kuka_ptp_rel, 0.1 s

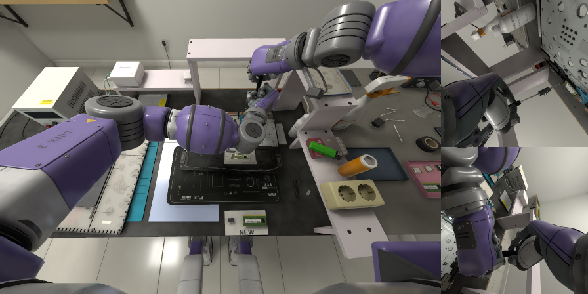R joints 141 52 -124 117 56 -28 0, 556 -124 198, 56 -14 -81, 24 97 0, 4, tips 15 37 123, 24 58 125, 6 54 124, -10 43 56. L joints 92 8 -102 96 -29 -71 19, 567 -122 143, 95 26 -15, -27 96 -7, 0, tips 17 -38 105, 19 -55 107, 7 -44 63, -10 -43 56. Torso joints 382. Base. Head 0 63. Camera 163 0 501, 46 0 -89, 0 -100 0

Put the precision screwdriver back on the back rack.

R: PTP_REL {A1 -1.78, A2 -0.54, A3 2.29, A4 1.09, A5 -4.16, A6 -5.00, A7 6.40}
R: GRIP(0.0)
L: PTP_REL {A1 1.17, A2 2.18, A3 -0.84, A4 1.25, A5 -0.94, A6 4.56, A7 1.24}
